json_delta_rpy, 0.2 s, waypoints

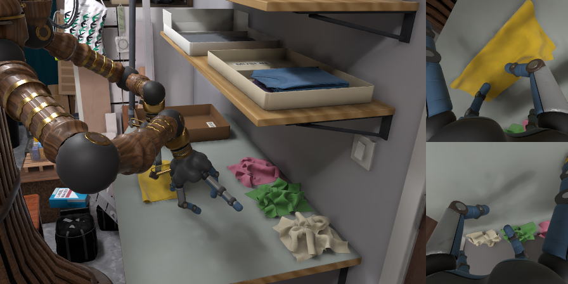R 599 -256 887, 37 0 -93, 76 57 30, 55, tips 0 -37 179, 146 0 157, 0 37 179, -145 0 159. L 476 54 861, 0 0 -100, -5 100 0, 54, tips 0 37 179, 146 0 157, 0 -37 179, -146 0 158. Camera 379 -1275 1552, 21 89 -41, 98 -22 3

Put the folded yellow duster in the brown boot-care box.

{"right": {"position": {"x": 0.0, "y": 0.1, "z": 0.0}, "thumb": {"thumb_x": 0.0, "thumb_y": -0.3, "thumb_z": 0.2}, "index": {"index_x": -0.5, "index_y": 0.1, "index_z": 0.2}, "middle": {"middle_x": 0.4, "middle_y": 0.3, "middle_z": -0.1}, "ring": {"ring_x": -1.0, "ring_y": 0.0, "ring_z": -0.4}}, "left": {"position": {"x": 1.1, "y": 1.2, "z": -13.6}, "thumb": {"thumb_x": 0.0, "thumb_y": 0.4, "thumb_z": -0.3}, "index": {"index_x": -0.1, "index_y": 0.0, "index_z": 0.1}, "middle": {"middle_x": 0.2, "middle_y": -0.4, "middle_z": -0.1}, "ring": {"ring_x": -0.1, "ring_y": 0.0, "ring_z": -0.1}}}
